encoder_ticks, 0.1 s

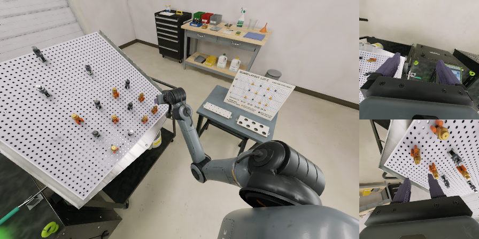R joints 20 0 28 116 -2 -87 12, 568 -462 1110, 72 -23 -66, 52 80 29, 45. L joints -11 145 40 115 -75 55 149, 383 261 1338, 0 0 -100, 0 100 0, 94. Torso joints 485. Base. Head -60 52. Camera 198 -65 1611, 31 -53 -79, -86 -51 0
2280,2045,2364,3373,2025,1062,2185,45,1921,3703,2502,3352,1196,2676,3742,94,485,0,0,2048,1370,2643

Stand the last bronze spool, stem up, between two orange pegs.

done
